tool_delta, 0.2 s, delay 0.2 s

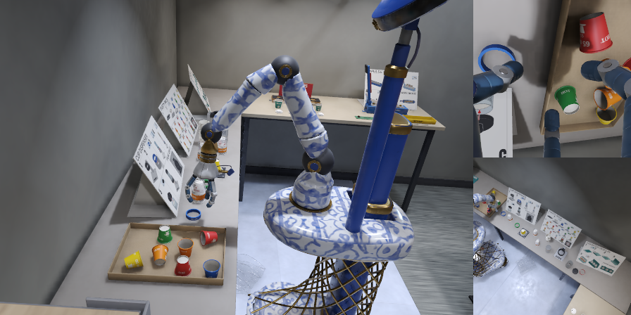R -76 748 1077, -8 97 -22, -36 -24 -90, 66, tips 0 -41 146, 35 20 146, -36 20 147. Base. Camera 877, 3 46 88, 100 -7 0

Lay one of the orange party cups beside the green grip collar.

R529572521520487454501t500500500i500500500m500500500 B500500500
